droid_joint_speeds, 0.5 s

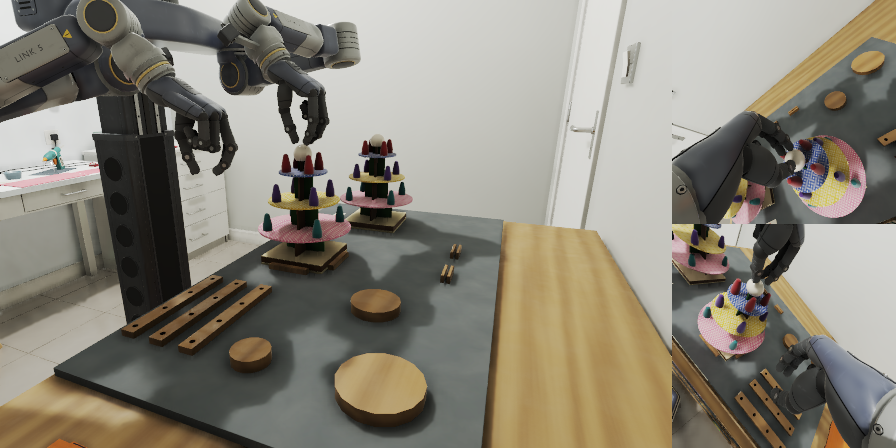R joints 98 76 -68 134 86 -79 12, 338 -274 220, 0 0 -100, 94 35 0, 23, tips 15 27 125, 23 65 125, 6 66 125, -10 41 66, -22 39 59. L joints -6 102 -85 92 65 -99 95, 424 -107 254, 0 0 -100, -100 -1 0, 12, tips 15 -33 124, 24 -60 126, 6 -60 125, -10 -40 66, -22 -39 60. Torso joints 560. Base. Camera 784 -797 326, -37 88 -30, 92 39 0

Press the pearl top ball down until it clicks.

[0.00, 0.00, 0.00, -0.01, 0.00, 0.00, 0.00, 0.75, 0.000, 0.000, 0.000, 0.000, 0.000, 0.000, 0.000, 0.000, 0.000, 0.000, 0.000, 0.000, 0.000, 0.000, 0.000, 0.00, -0.08, -0.06, 0.02, -0.07, 0.04, 0.04, 0.87, 0.000, 0.000, 0.000, 0.000, 0.000, 0.000, 0.000, 0.000, 0.000, 0.000, 0.000, 0.000, 0.000, 0.000, 0.000, 0.000, 0.000, 0.000, 0.000]
